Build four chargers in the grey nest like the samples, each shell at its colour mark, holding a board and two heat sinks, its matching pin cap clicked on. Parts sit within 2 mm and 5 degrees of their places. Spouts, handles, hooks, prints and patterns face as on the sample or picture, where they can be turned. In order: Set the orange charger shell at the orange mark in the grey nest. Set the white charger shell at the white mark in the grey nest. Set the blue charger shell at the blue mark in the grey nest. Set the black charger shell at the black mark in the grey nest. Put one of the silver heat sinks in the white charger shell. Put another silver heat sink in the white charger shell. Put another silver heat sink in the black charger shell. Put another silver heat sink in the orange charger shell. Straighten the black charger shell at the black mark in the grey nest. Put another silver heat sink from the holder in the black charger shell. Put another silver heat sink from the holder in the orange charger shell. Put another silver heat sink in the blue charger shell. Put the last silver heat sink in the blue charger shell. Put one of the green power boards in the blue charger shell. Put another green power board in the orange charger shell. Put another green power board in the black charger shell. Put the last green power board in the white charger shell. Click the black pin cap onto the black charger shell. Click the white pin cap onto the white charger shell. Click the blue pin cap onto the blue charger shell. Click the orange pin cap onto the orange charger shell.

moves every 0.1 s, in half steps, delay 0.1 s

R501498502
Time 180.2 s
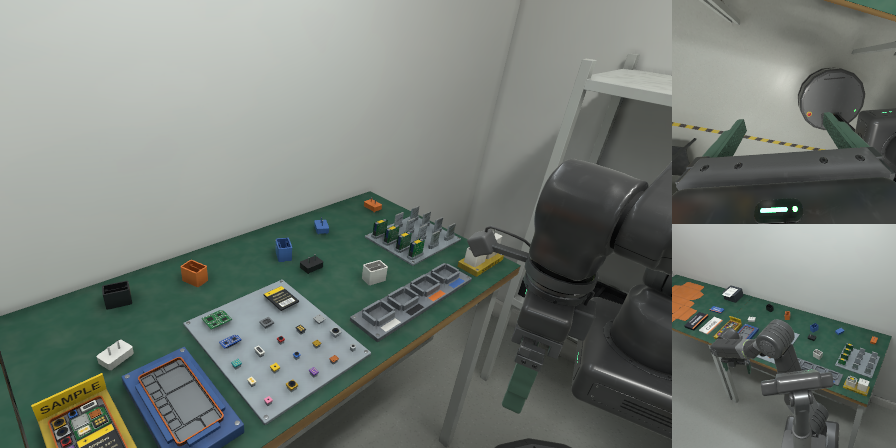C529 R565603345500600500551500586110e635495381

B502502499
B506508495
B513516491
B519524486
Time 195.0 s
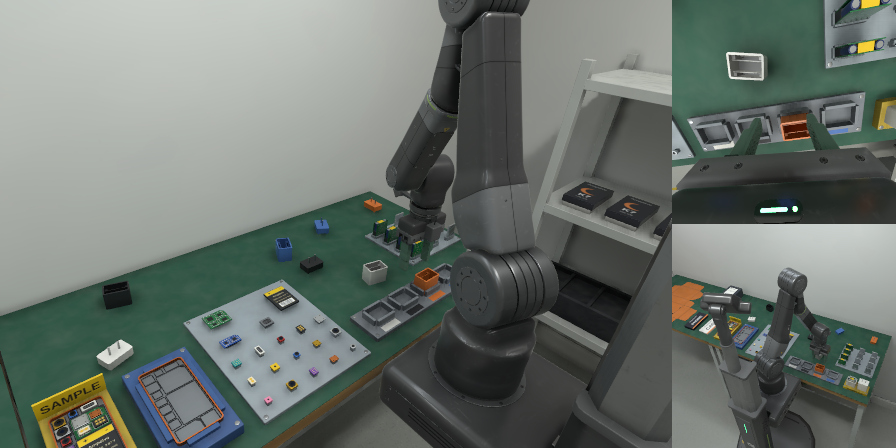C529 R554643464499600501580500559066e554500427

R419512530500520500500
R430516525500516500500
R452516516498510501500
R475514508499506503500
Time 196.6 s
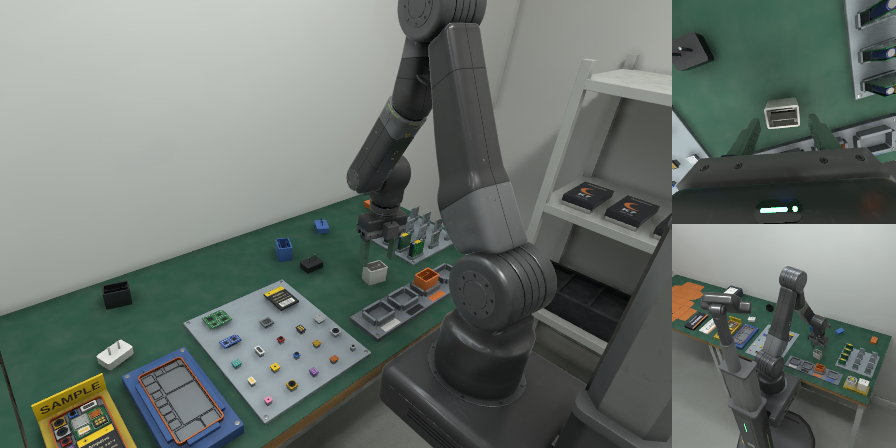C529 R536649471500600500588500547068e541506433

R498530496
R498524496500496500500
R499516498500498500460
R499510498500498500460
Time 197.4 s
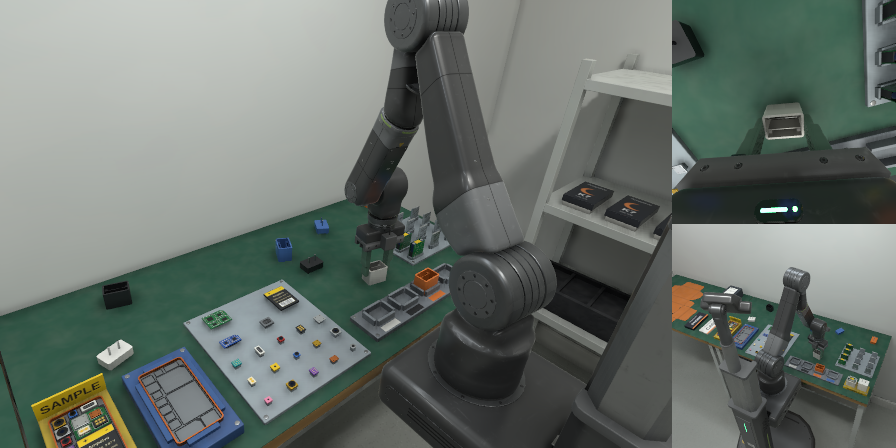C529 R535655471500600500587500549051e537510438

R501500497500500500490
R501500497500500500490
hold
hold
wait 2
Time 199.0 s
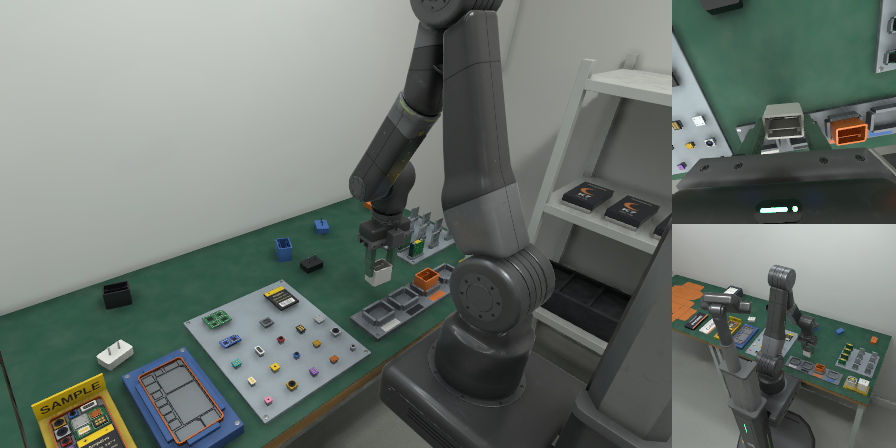C529 R535643451500600501581499558051e542499417

R499506420500488500500
R498510445500492500500
R499512470498494501500
R500508487
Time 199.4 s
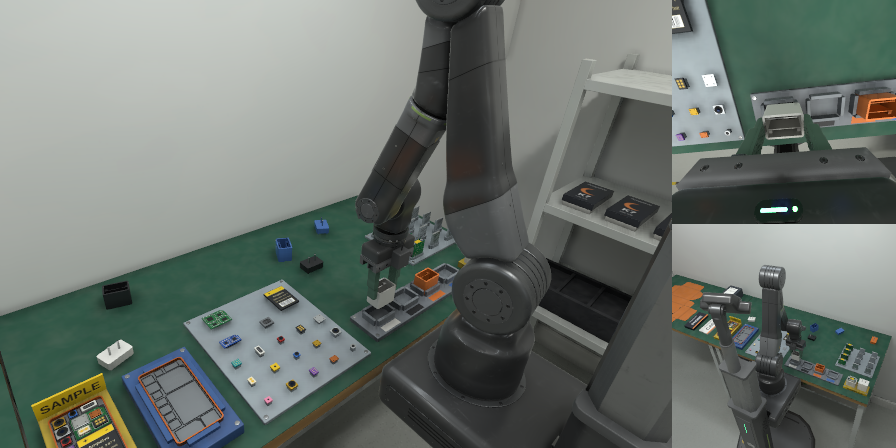C529 R534644434500600501576499566051e540497409

hold
hold
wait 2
R500500500
R500502500
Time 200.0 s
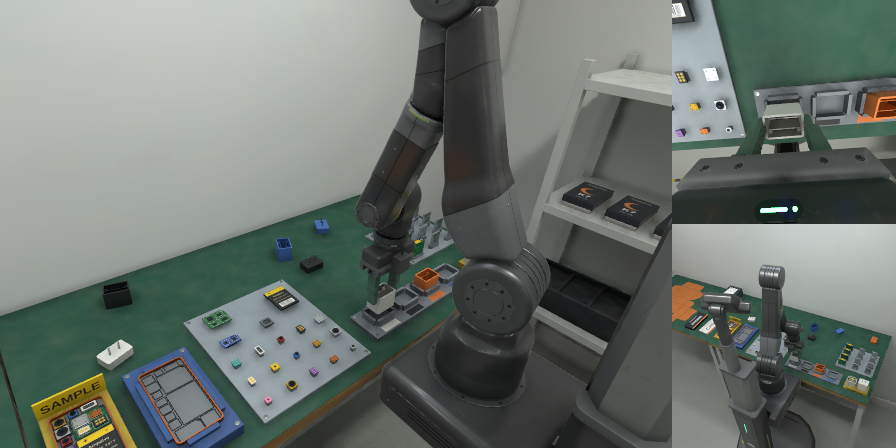C529 R534645433500600500575500566051e539497409

hold
hold
R500500500
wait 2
R500502500
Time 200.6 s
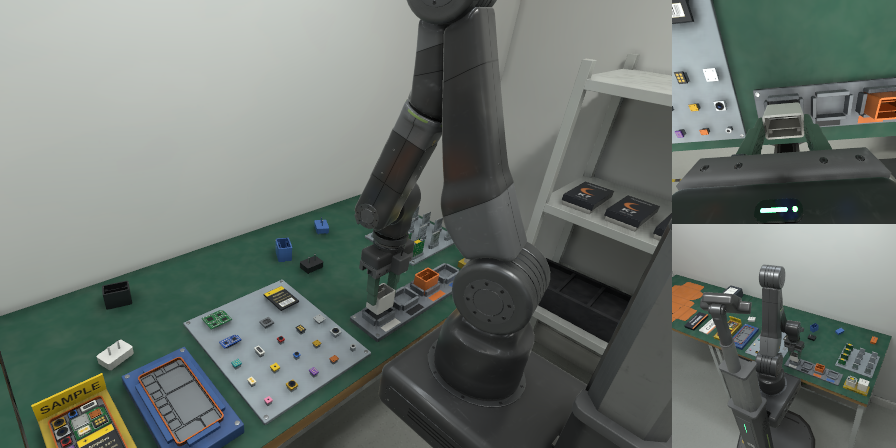C529 R534645433500600500575500566051e538497409

R501506502
R501508502
R502510499500502500500
R501516497
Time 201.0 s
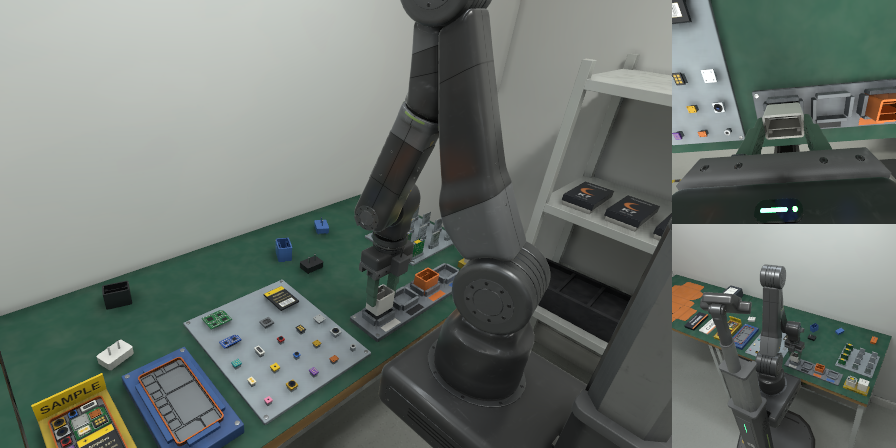C529 R534647433500600500575500566051e537498411

R500522500
R500524500
R502522499
R502512499
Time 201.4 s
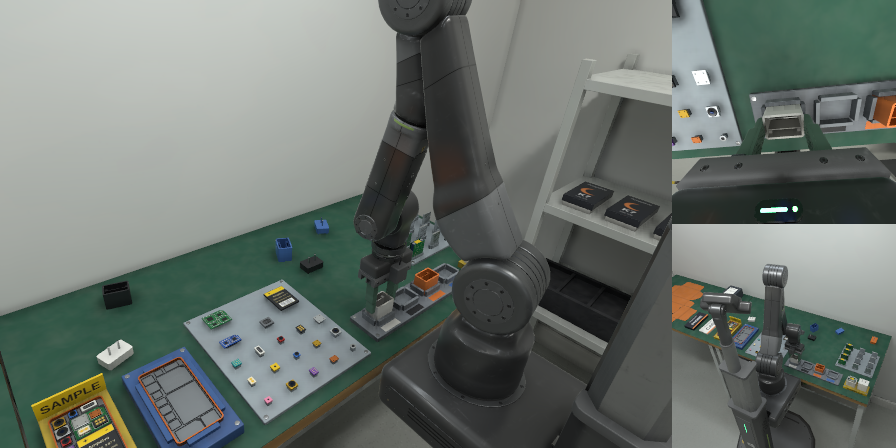C529 R534652433500600500575500566051e531502415

hold
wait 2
R500502500500500500512
hold
hold
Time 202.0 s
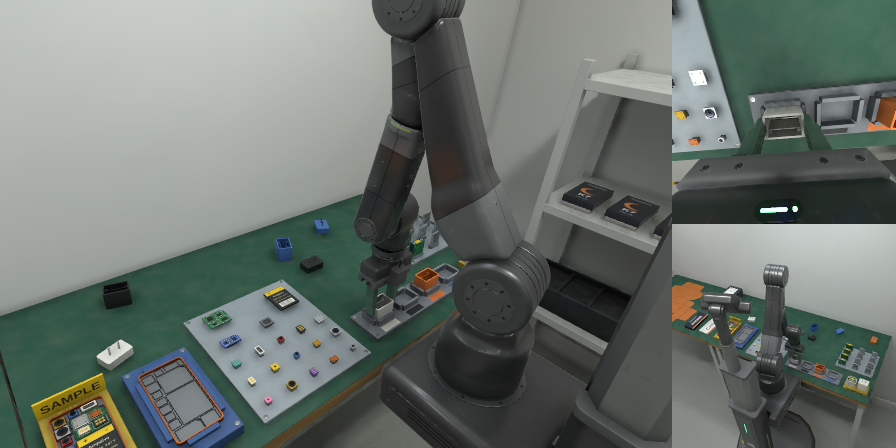C529 R534653433500600500575500566051e529503417

hold
hold
hold
R502492499
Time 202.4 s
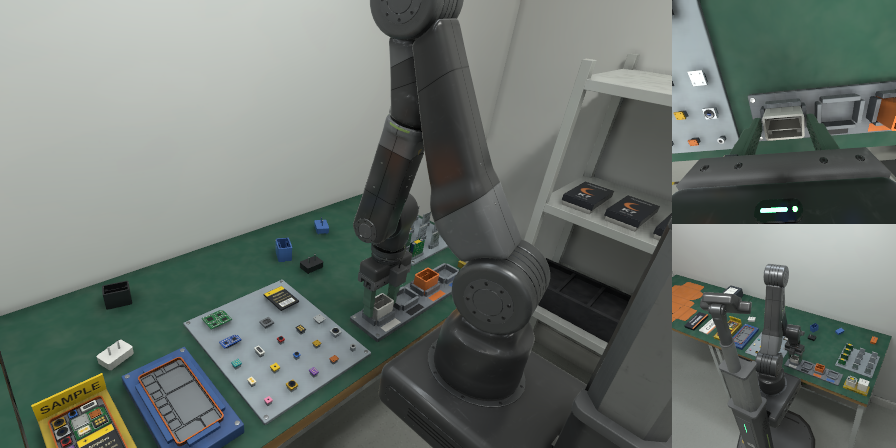C529 R534653433500600500575500566063e529503417

R502480499
R497468504501498502500
R489454510501494502500
R476456525500486500505
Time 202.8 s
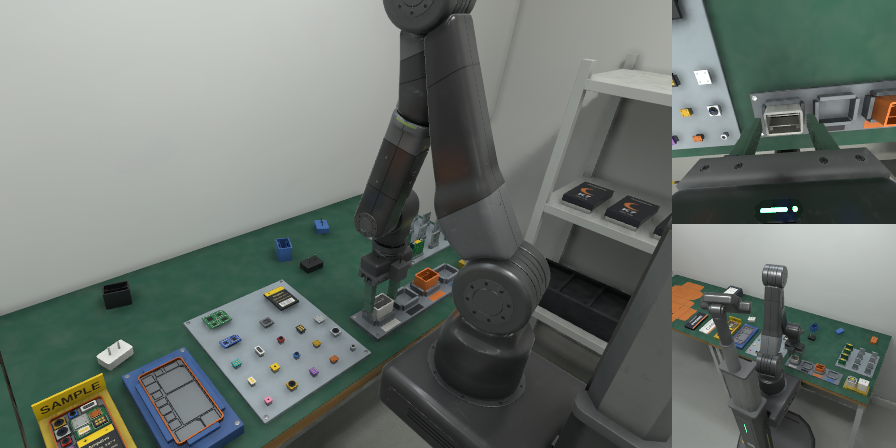C529 R534649433500600500575500566063e534500413

R457468545499476498500
R441484562499468498500
R436494566500464500500
R436500566500464500500
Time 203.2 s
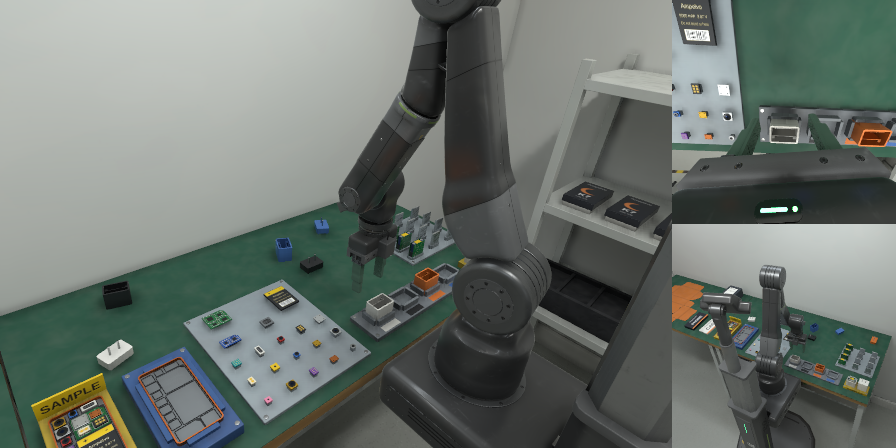C529 R525642442500600500563500578068e539498410

R437502563500466500500
R437504563501466502500
R436504566501464502500
R436502566503464501500
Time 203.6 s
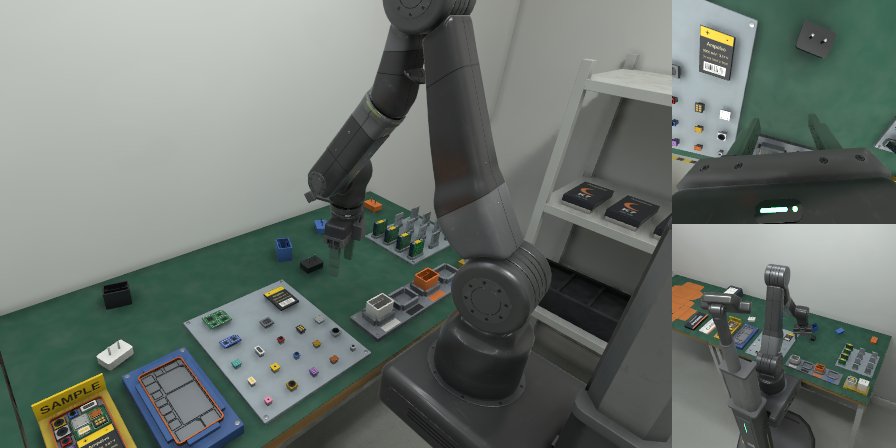C529 R511642457500600500540500592068e532502418

R438502565502466499500
R438502565500466500500
R438504565501464502500
R437504563501464502500
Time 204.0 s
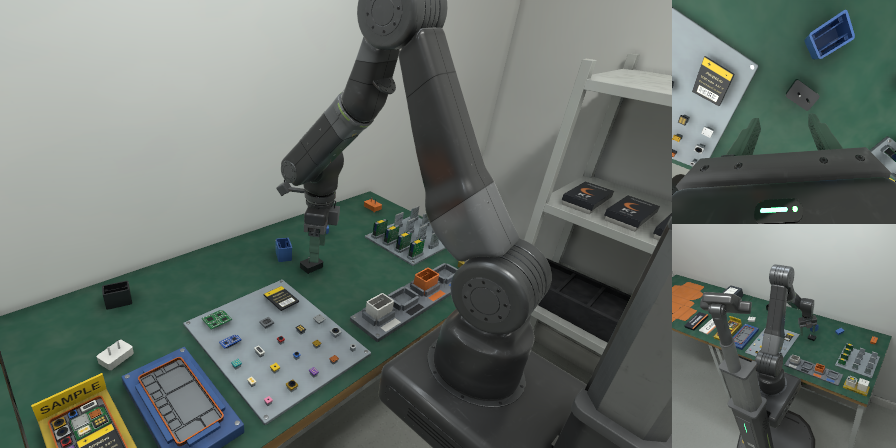C529 R497643471500600500514500599068e525509426

R437504563500466500500
R441506562502468499500
R445512557503470501500
R458514542501476502500
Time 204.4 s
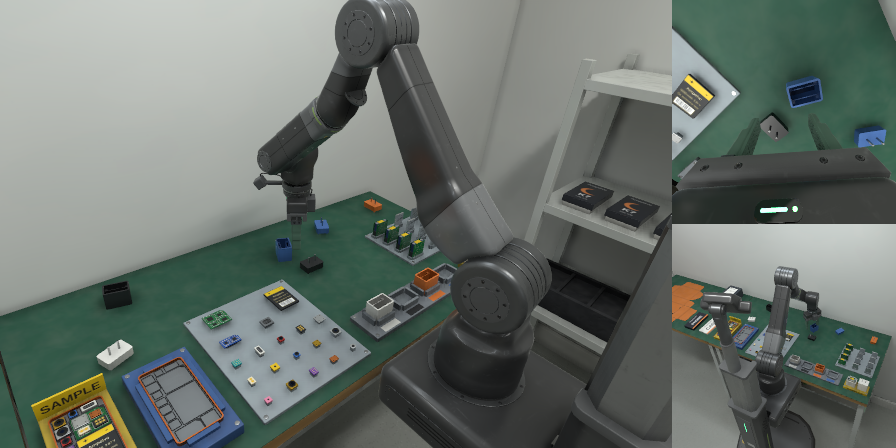C529 R483644486501600500487500599068e517517433

R476516525501486502500
R490512511501494502500
R497506504
hold
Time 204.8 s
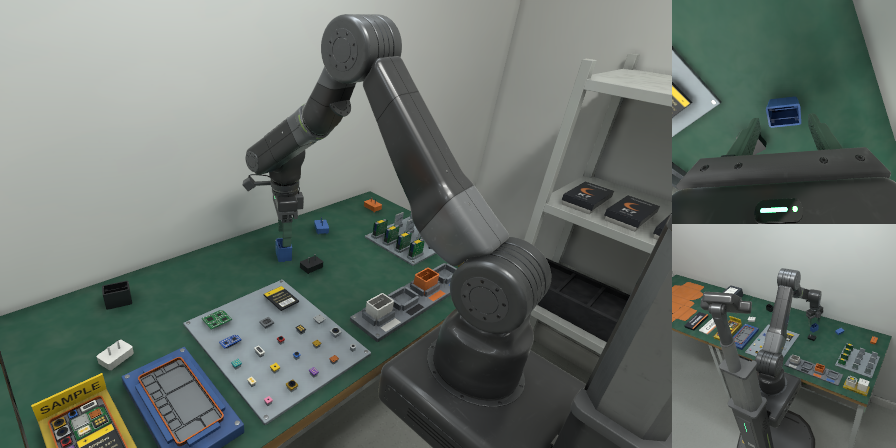C529 R477648492500600500475500597068e513523437

R502498499500500500500
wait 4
R501498497
hold
hold
R502498499
hold
hold
R502504499
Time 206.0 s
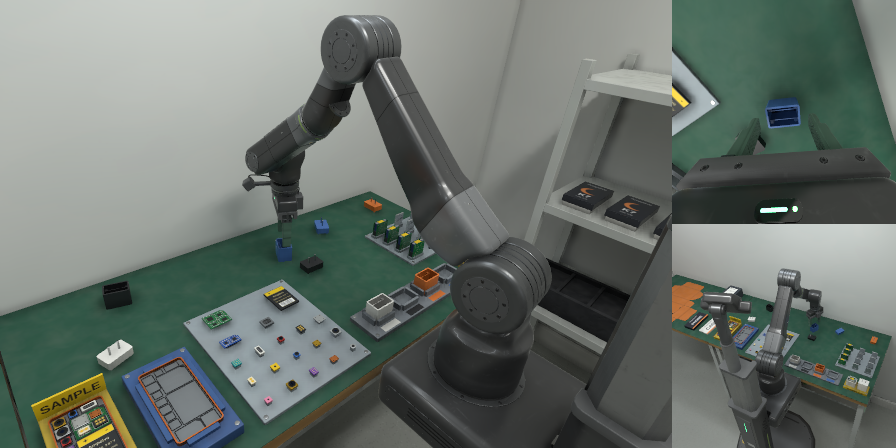C529 R477648492500600500475500597068e513523438

R501512497500498500500
R503522496
R501528497500498500500
R502524499500498500500
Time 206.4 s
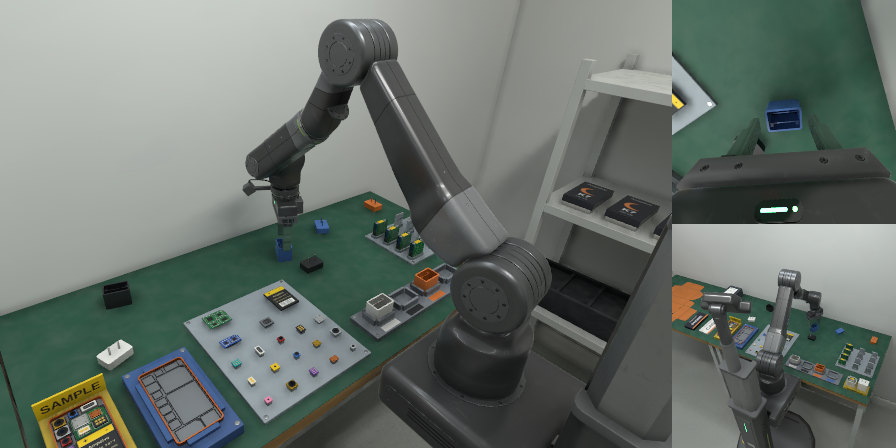C529 R477652492500600500474500597068e512525438

R502516499500498500460
R502510499502498499460
R501506497503500501460
R501502497501500502460
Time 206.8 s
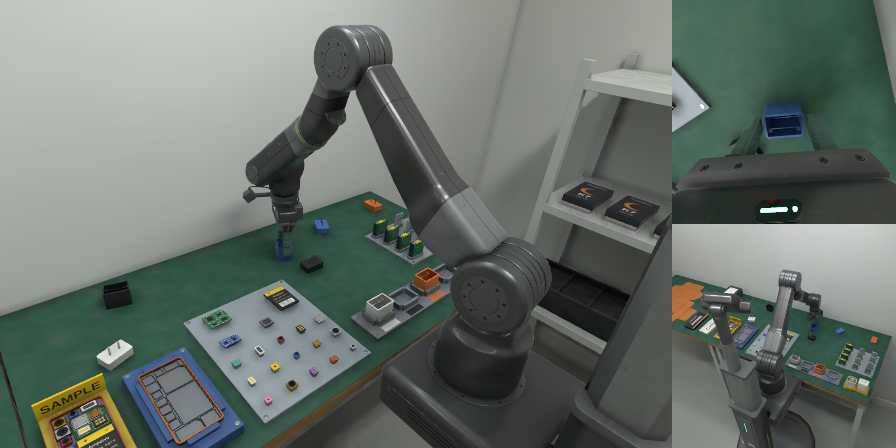C529 R477655492500600501473500596052e510527440

R502500499498500501490
R502500499500500500490
R502500499500500500490
hold
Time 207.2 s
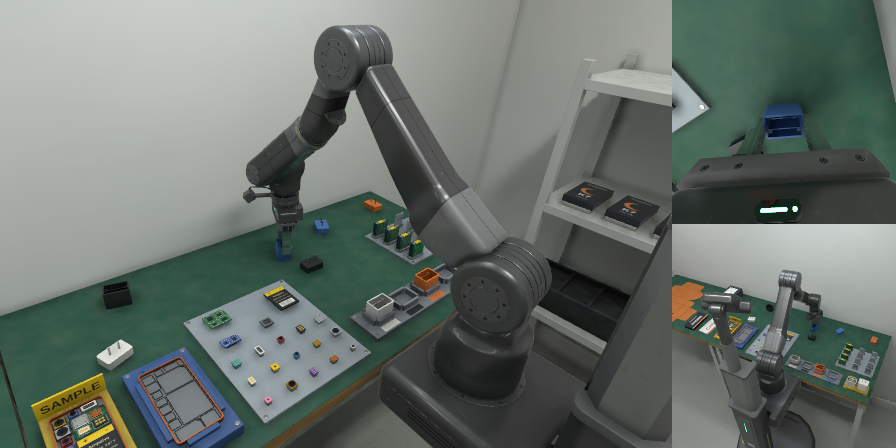C529 R477655492500600501473499596051e510527440

hold
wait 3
R502488499
R505474497500502500500
R520452495500506500500
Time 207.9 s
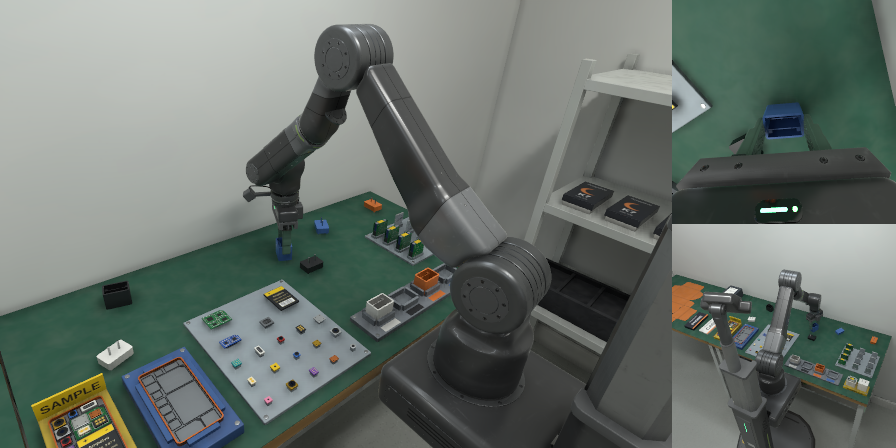C529 R477654492500600500473500596051e510527440

R539436493500510500500
R563440488500518500500
R585456483500526500500
R598476482500530500500
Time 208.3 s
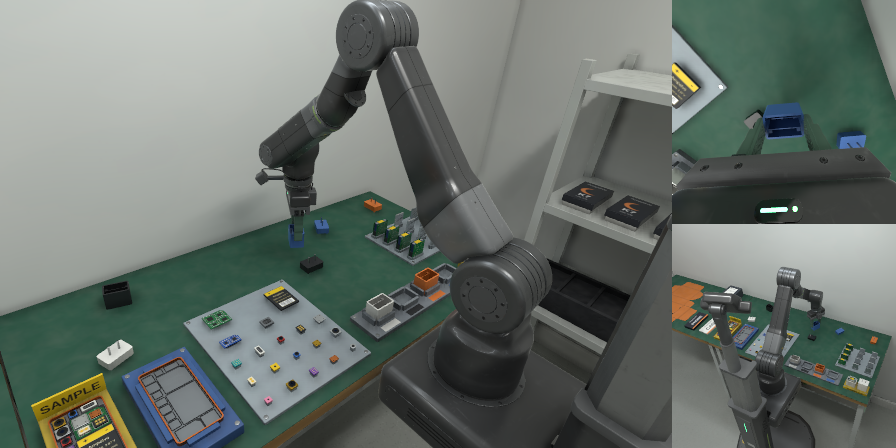C529 R487642490500600500483500599051e518518435

R602490482500532500500
R602496482499532498500
R604498481499532498500
R603500479500532500500
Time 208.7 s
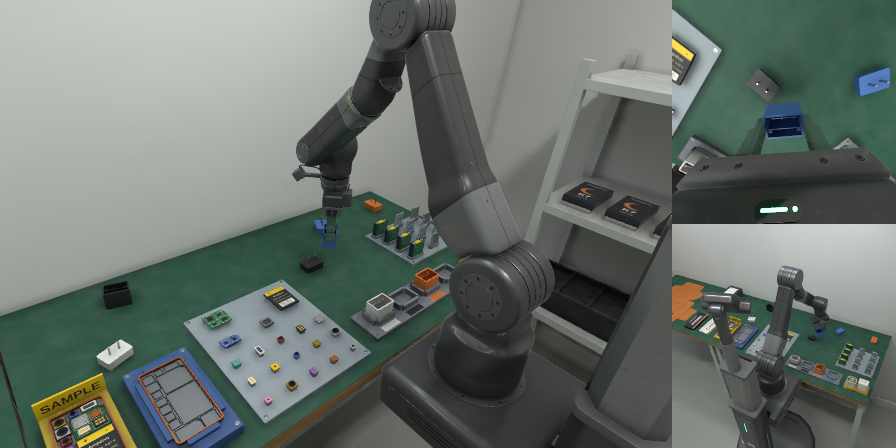C529 R509640486500600500508500600051e530510433

R603500479500532500500
R604498481499530498500
R602498482499530498500
R601498480502532499500
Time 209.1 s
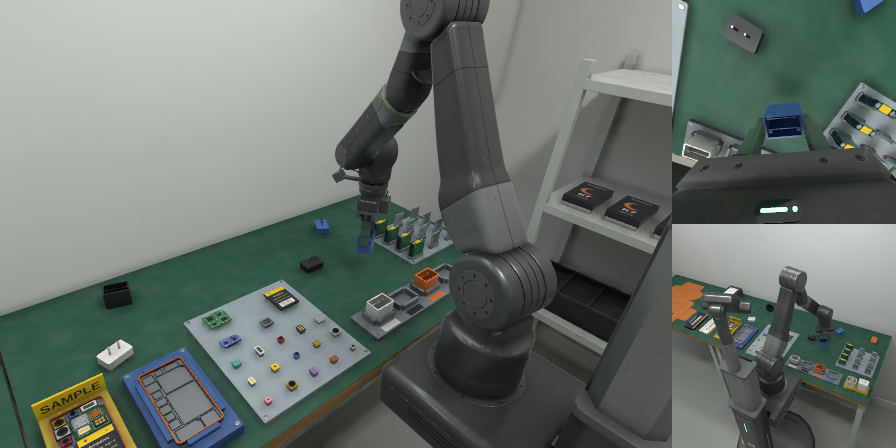C529 R532640482500600500531500595051e542505432

R603500479502532499500
R603498479499532498500
R601500480499532498500
R601502480500532500500
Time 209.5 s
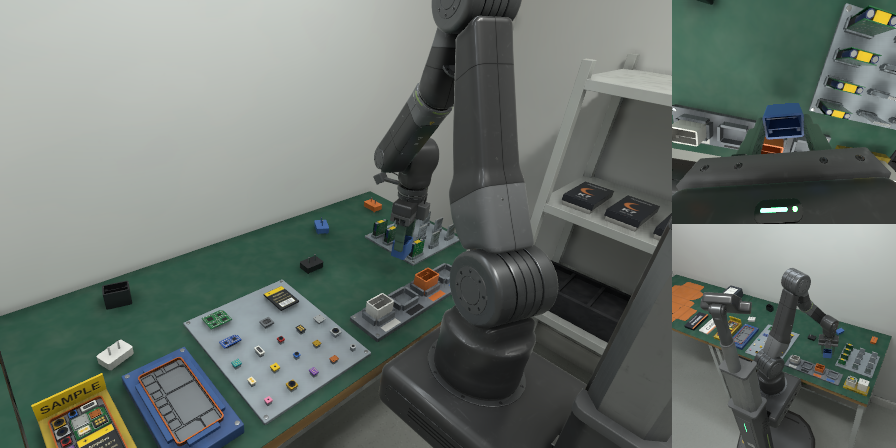C529 R554640478500600500553500585051e553502431

R601504480500530500500
R593508482499528498500
R577514485499524498500
R551520491501516497500
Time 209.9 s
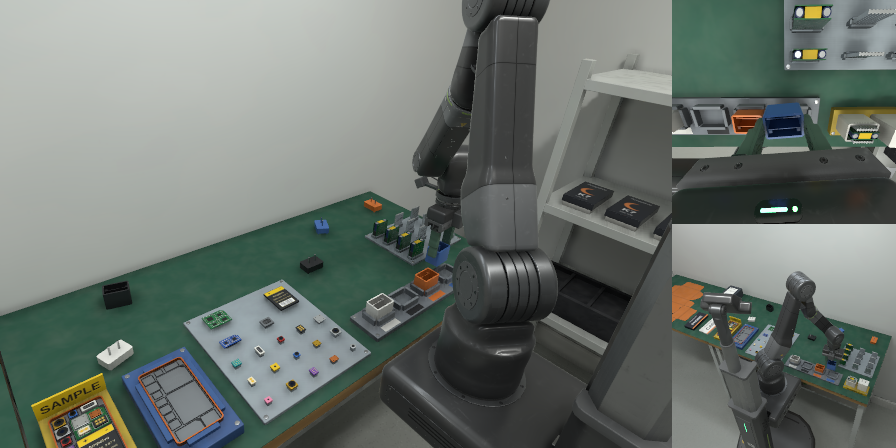C529 R575642475499600500571501571051e564501432

R526520494501508497500
R507510497
R501502497
hold
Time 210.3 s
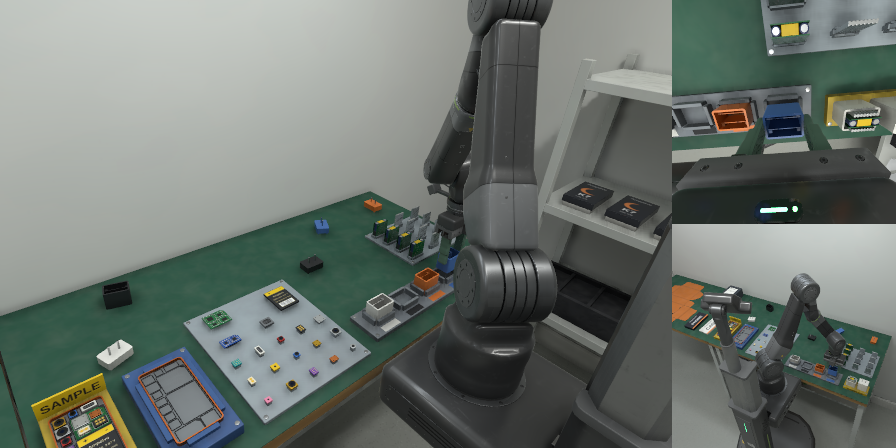C529 R581645474500600500575500567051e567503436

hold
hold
hold
R497500499
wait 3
R500502500
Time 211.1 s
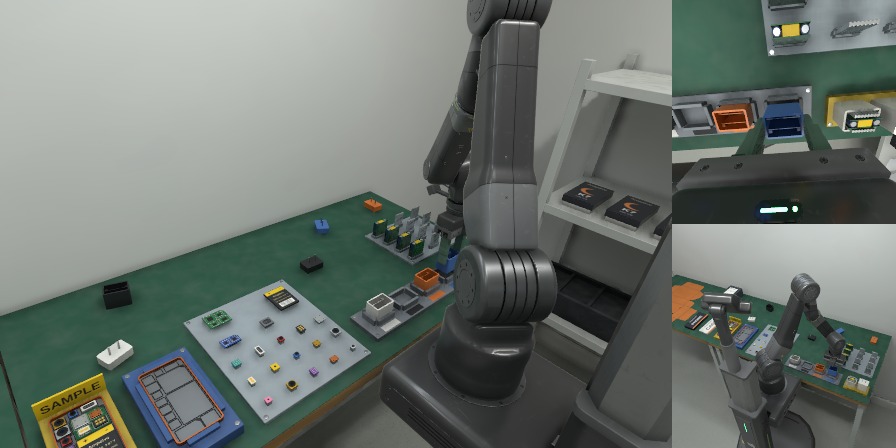C529 R580645474500600500575500567051e567503436

R500506500
R499510498
R499510498
R499514498
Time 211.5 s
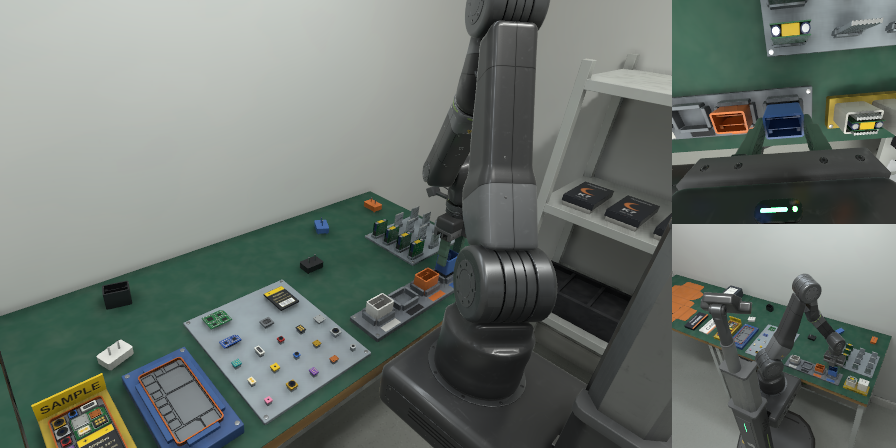C529 R580647474500600500575500567051e567504438

R499520498
R499524498
R499522498
R499514498
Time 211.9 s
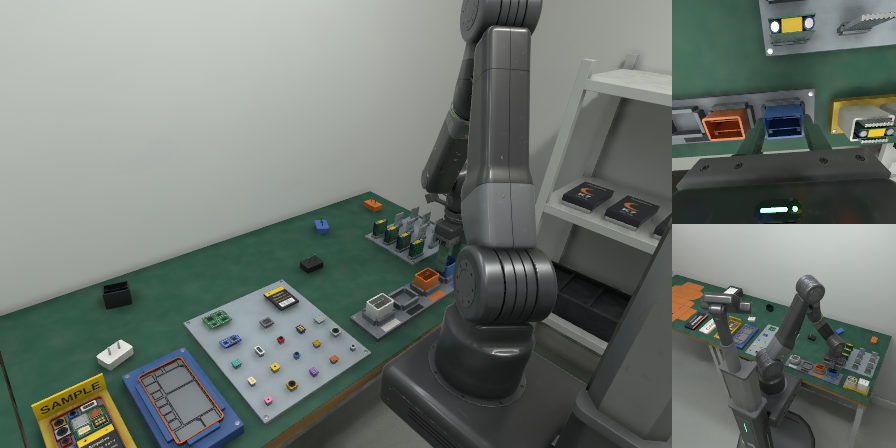C529 R580651474500600500575500567051e566506442

hold
hold
R499502498500502500512
hold
R499502498500500500500
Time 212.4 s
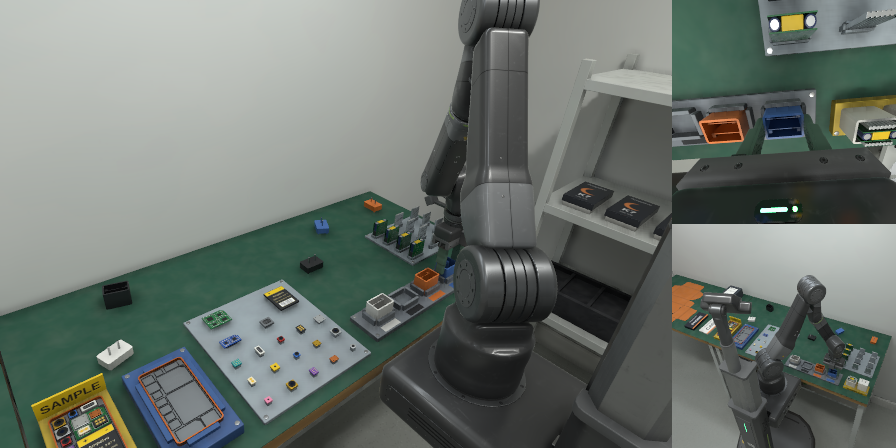C529 R580652474500600500575500566051e566507444

hold
hold
hold
R499490498
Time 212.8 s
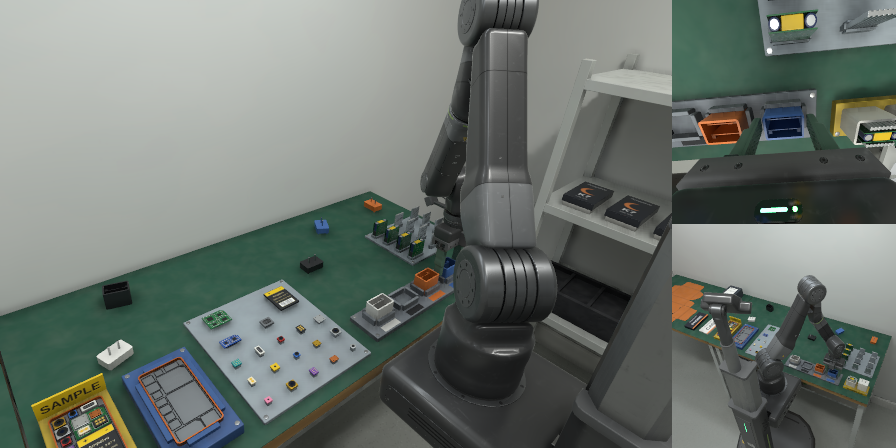C529 R580653474500600500575500566063e566508444

R500478500
R494464496
R481452493
R455454489500502500505
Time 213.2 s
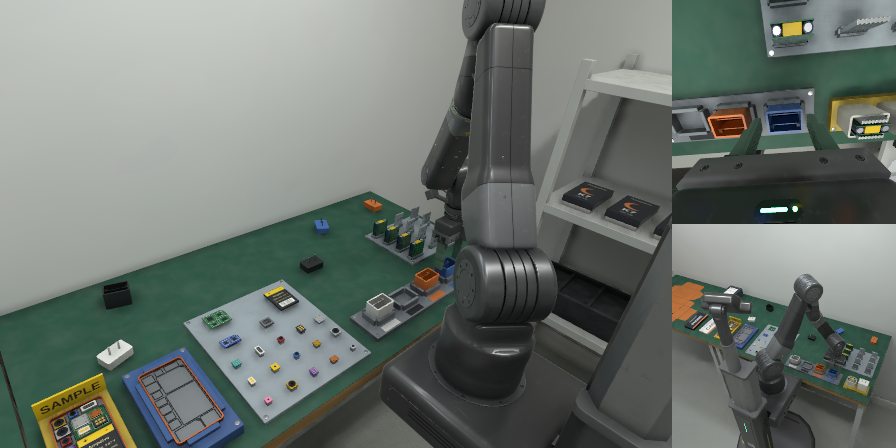C529 R579647474500600500575500566063e566505440

R422468484
R400484481500504500500
R395494480
R394498478501504502500
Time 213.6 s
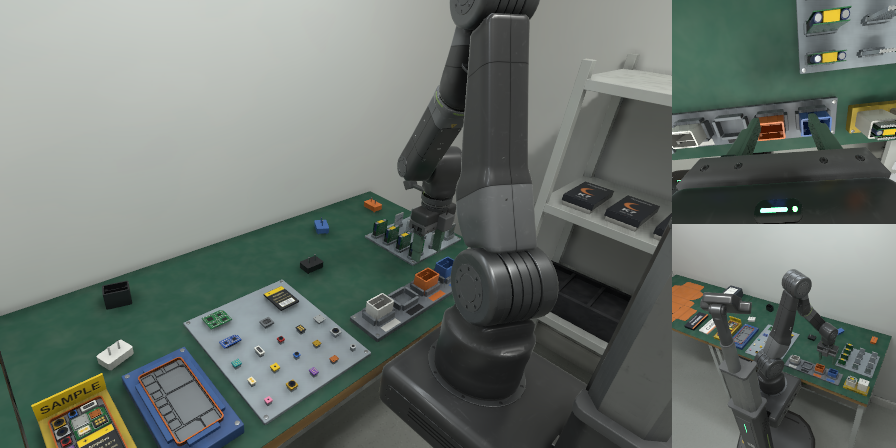C529 R562641471501600500576499564068e559500430

R394500478501504502500
R394502478498504501500
R392504479498504501500
R392502479501504502500
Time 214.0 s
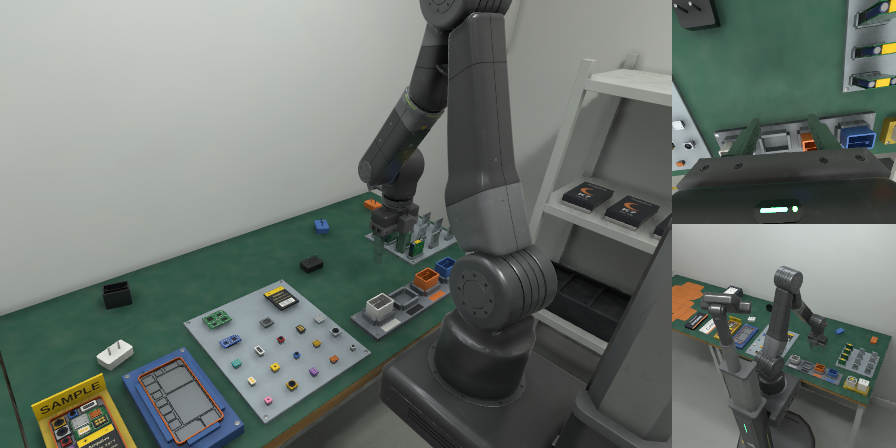C529 R539641466501600500578499562068e547500425

R393502480501504502500
R395502480499504503500
R393502480499504503500
R393502480
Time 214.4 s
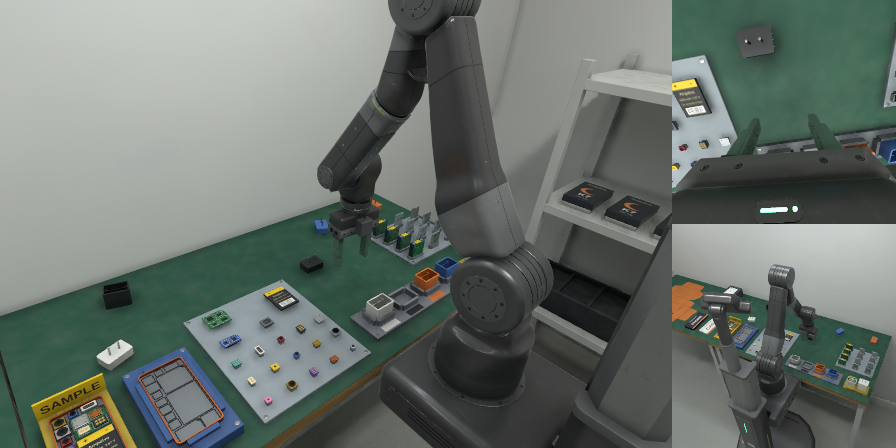C529 R516642462501600500580499560068e535502421

R394502478500504500500
R395502480
R395502480499504503500
R395500480499504503500
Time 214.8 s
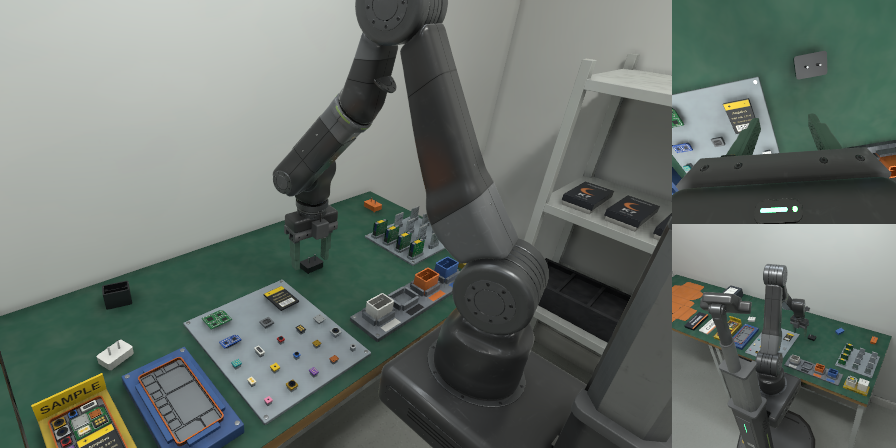C529 R492642457501600500582499558068e524506417

R395500480501504502500
R395502480501504502500
R397502479499504503500
R397500479498504501500
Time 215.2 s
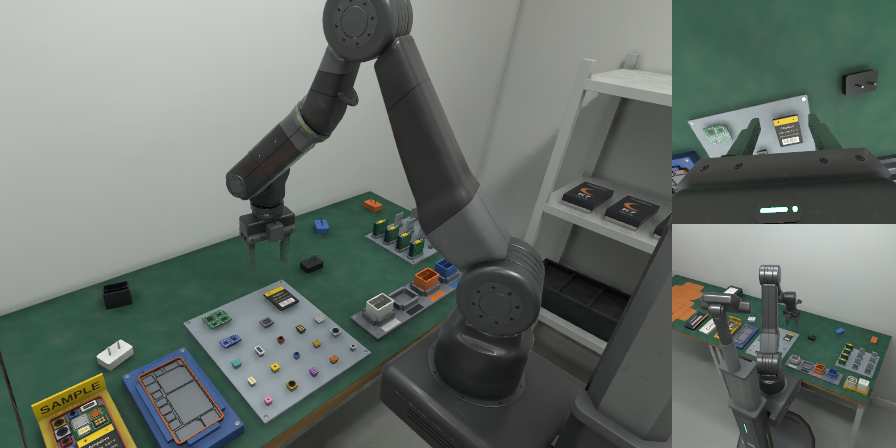C529 R469643453500600501584499555068e513511414

R397500480500504500500
R397500480501504502500
R397500480
R397500479499504503500
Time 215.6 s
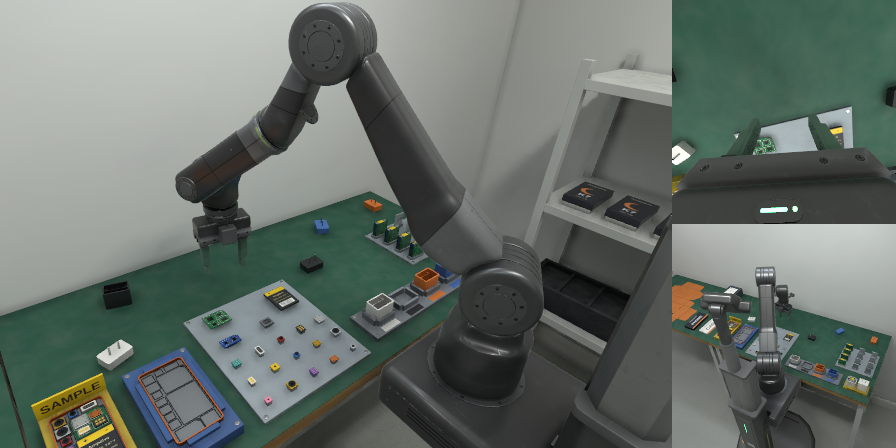C529 R445643448500600500585499552068e502519411

R397500479
R397500480500504500500
R397500480500504500500
R397502480501504502500
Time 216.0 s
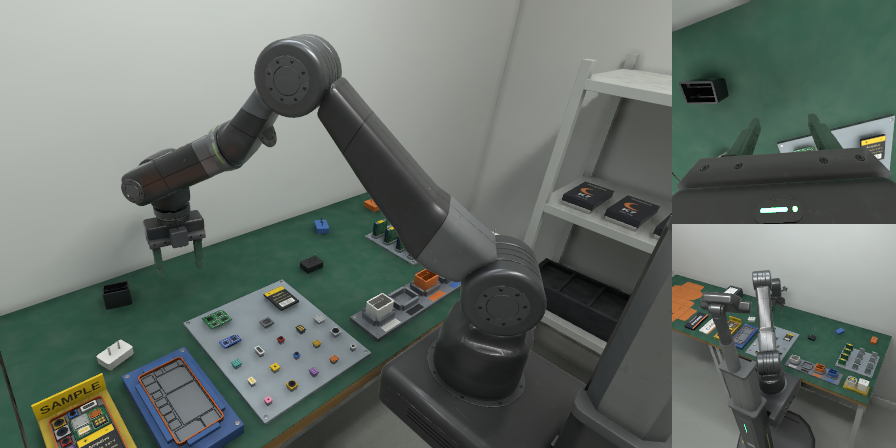C529 R422644444501600500587499550068e490529408

R397502480501504502500
R400504481
R407510482499504503500
R429514485
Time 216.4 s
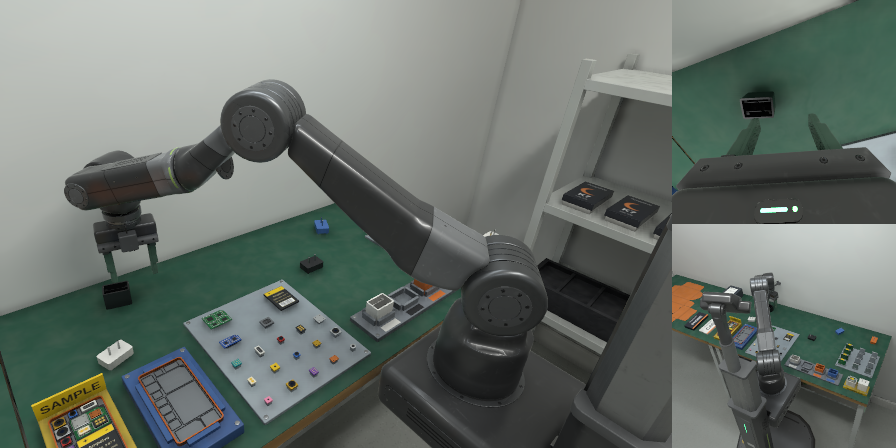C529 R400645439501600500588499548068e478545406

R458514491
R481510498
R496504500
hold
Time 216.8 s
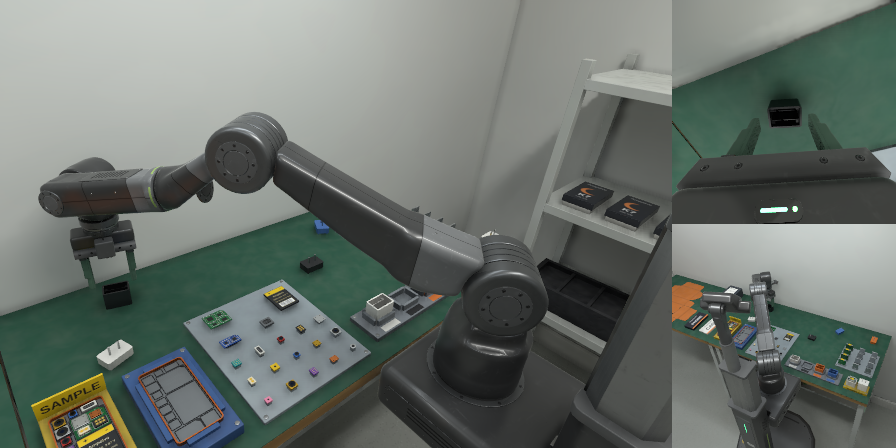C529 R391648438500600500588500547068e472558405

hold
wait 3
R504496500
hold
hold
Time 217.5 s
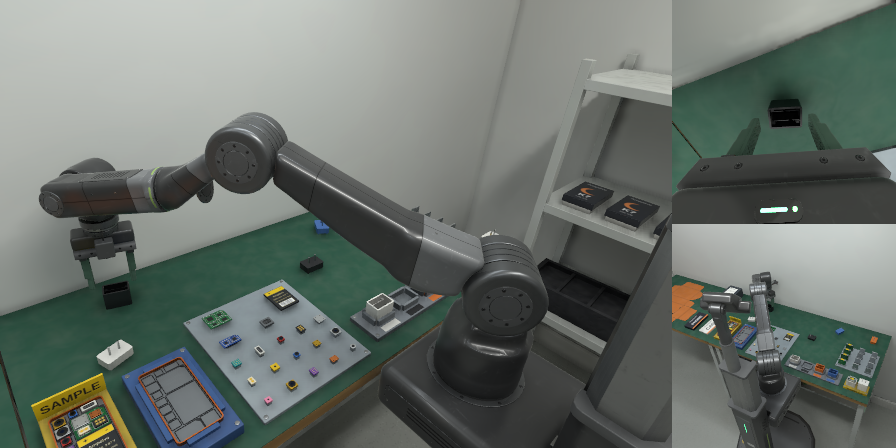C529 R391648438500600500588500547068e472557405

hold
R504504500500502500500
R504512500
R504522500500502500500
R504528498500504500500
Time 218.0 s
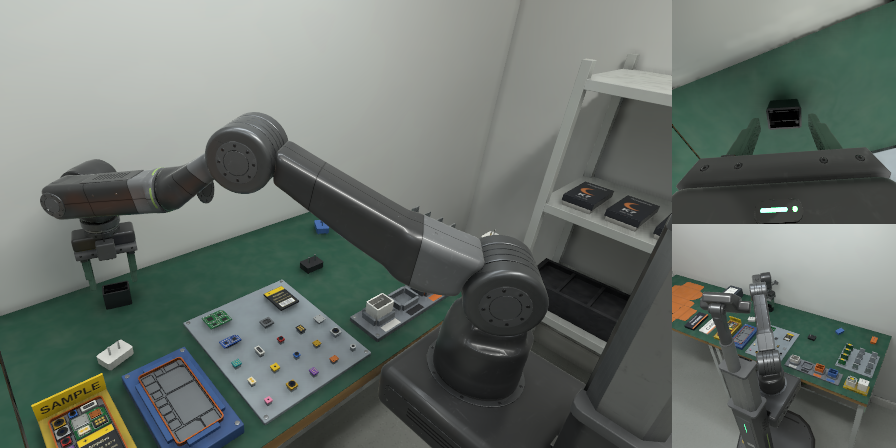C529 R391649438500600500589500546068e472558405

R504522498
R502514499500502500460
R503508501500500500460
R503506501500500500460
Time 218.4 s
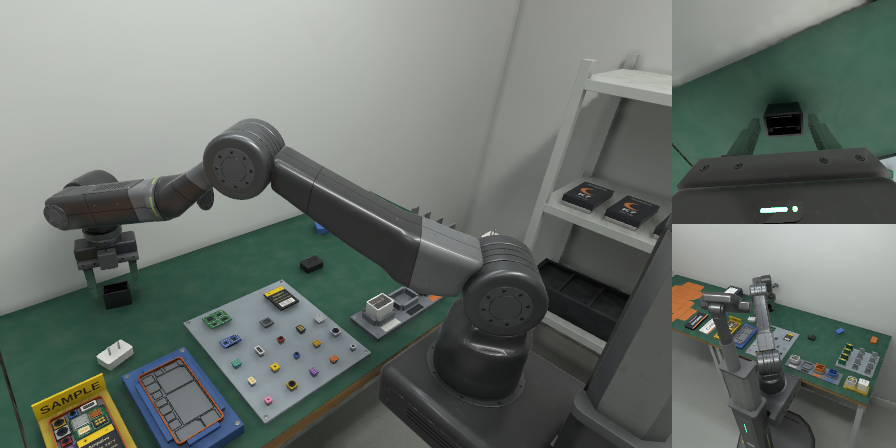C529 R392655438500600500590500544068e471560405

R504502500
R504500498500500500460
R502498499500500500490
R502498499500500500490
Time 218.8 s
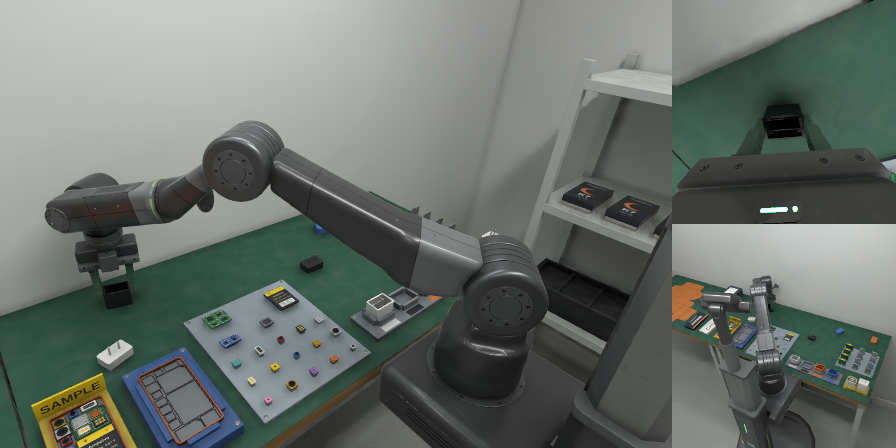C529 R392656438500600500590500544051e471561405

R502498499500500500490
hold
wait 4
R503486501
R504468500
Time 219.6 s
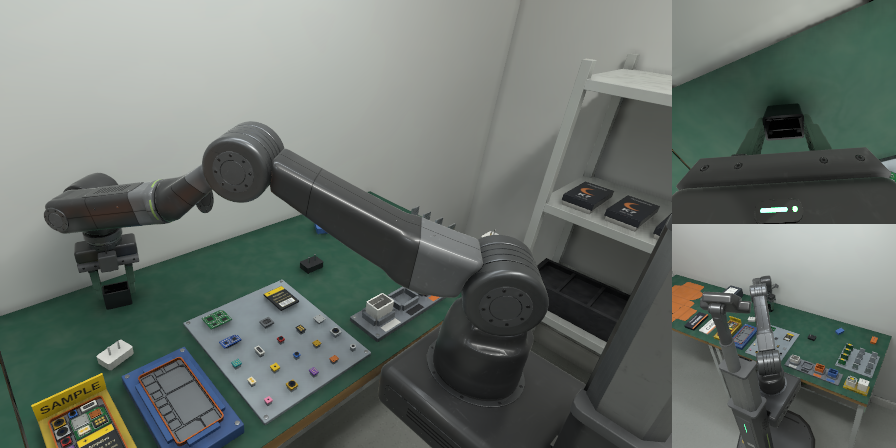C529 R392656438500600500590500544051e471561405

R512444501
R522430500
R541438502500498500500
R561460502500496500500
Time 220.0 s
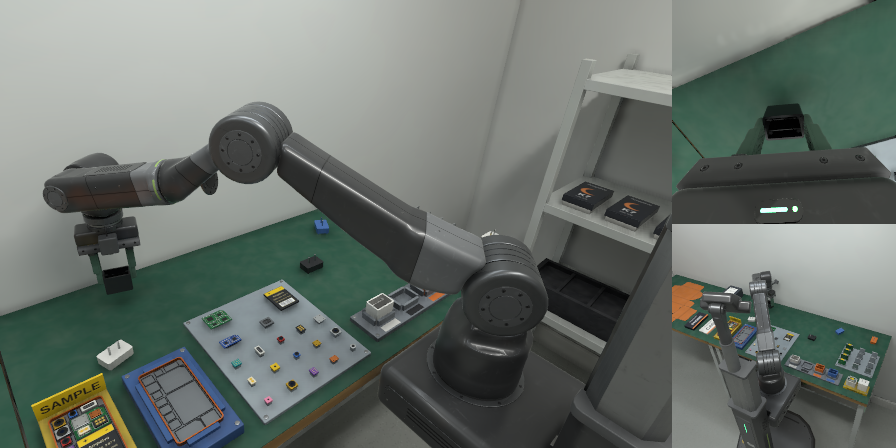C529 R395644438500600500590500544051e474554405

R582480505500496500500
R598492506500496500500
R606498504500496500500
R608498503500494500500
